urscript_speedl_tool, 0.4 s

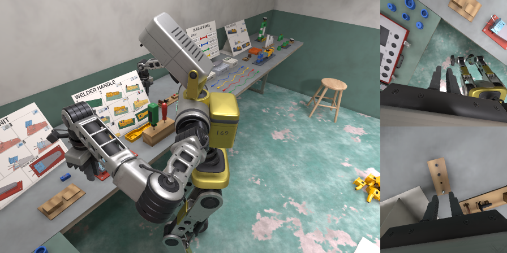R -250 817 1433, 0 100 0, 72 0 69, 26. L -255 565 506, 0 100 0, 30 0 95, 13. Base. Camera 883, 3 59 80, 100 -6 0

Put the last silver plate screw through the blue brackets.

speedl(in_tool([-0.001, -0.002, 0.030, 0.00, 0.00, 0.00]), a=5) # right
rq_move(204) # right
speedl(in_tool([0.000, 0.000, 0.000, 0.00, 0.00, 0.00]), a=5) # left
rq_move(224) # left
set_base([0.000, 0.000, 0.000])
